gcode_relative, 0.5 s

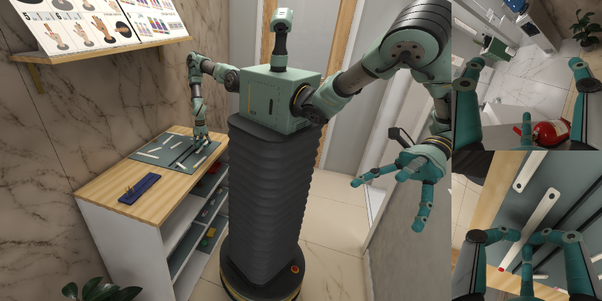R 117 -451 37, 0 0 -100, 52 -85 0, 16, tips 0 -19 133, 11 8 132, -12 8 131. L 249 523 392, 90 -12 -41, -26 -92 -30, 142, tips 0 82 147, 71 -41 147, -71 -41 147. Base. Camera 761 601 732, -53 -68 -51, -78 63 -1

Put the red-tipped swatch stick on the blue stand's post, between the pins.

T1 G91 G1 X2.9 Y0.2 Z3.9 A0.0 B0.0 C0.0 S0.7
